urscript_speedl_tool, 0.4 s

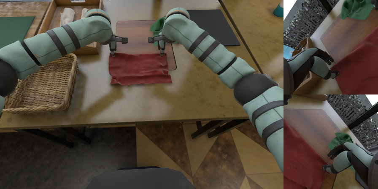R 94 456 477, 1 100 -9, -6 9 99, 30, tips 12 18 105, 18 60 105, 3 60 105. L -120 456 467, 0 100 -8, 5 -8 -100, 30, tips 13 -18 104, 18 -60 105, 3 -60 105. Base. Head -3 46. Camera 482, 1 88 48, 100 -1 0

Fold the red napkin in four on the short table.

speedl(in_tool([0.001, -0.009, -0.048, -0.05, 0.02, 0.02]), a=5) # right
rq_move(162) # right
set_thumb([0.000, 0.000, 0.000]) # right
set_index([0.000, 0.000, 0.000]) # right
set_middle([0.000, 0.000, 0.000]) # right
speedl(in_tool([-0.001, 0.009, -0.044, 0.03, 0.00, 0.00]), a=5) # left
rq_move(162) # left
set_thumb([0.000, 0.000, 0.000]) # left
set_index([0.000, 0.000, 0.000]) # left
set_middle([0.000, 0.000, 0.000]) # left
set_base([0.000, 0.000, 0.000])
set_head([0.00, 0.00])
